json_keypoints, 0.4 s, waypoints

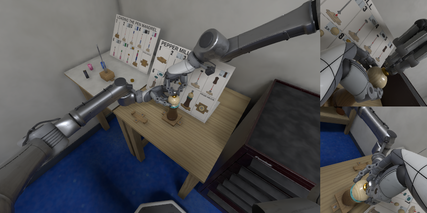R 571 -119 197, -1 -1 -100, 22 97 -1, 9, tips 16 35 134, 26 61 136, 6 60 135, -11 47 60. L 573 -115 144, -66 -75 -2, -75 66 0, 47, tips 14 -19 134, 26 -82 135, 6 -83 135, -11 -47 60. Base. Camera 133 -9 624, 64 -7 -76, -11 -99 0
{"right": {"points": [572.6, -117.9, 317.0, 567.9, -133.0, 197.2, 574.4, -104.4, 196.9], "thumb": [16.0, 34.9, 134.2], "index": [26.2, 61.0, 135.5], "middle": [6.1, 59.8, 135.4], "ring": [-10.7, 46.7, 60.4]}, "left": {"points": [652.7, -25.1, 146.6, 548.0, -92.6, 143.7, 597.9, -137.0, 143.6], "thumb": [13.5, -19.4, 133.5], "index": [26.0, -82.1, 135.2], "middle": [6.4, -82.6, 134.9], "ring": [-10.7, -46.8, 60.3]}, "base": [0.0, 0.0, 0.000]}

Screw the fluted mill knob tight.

{"right": {"points": [571.7, -118.6, 317.1, 568.5, -128.4, 197.1, 573.9, -109.1, 197.1], "thumb": [16.0, 53.8, 127.2], "index": [23.6, 50.4, 131.6], "middle": [5.8, 50.3, 131.1], "ring": [-10.7, 46.8, 60.4]}, "left": {"points": [652.6, -24.8, 146.6, 553.5, -97.2, 143.7, 592.5, -131.9, 143.6], "thumb": [18.4, -40.8, 129.0], "index": [24.9, -71.7, 133.3], "middle": [6.2, -69.5, 131.3], "ring": [-10.7, -46.8, 60.2]}, "base": [-0.1, -0.1, 0.000]}
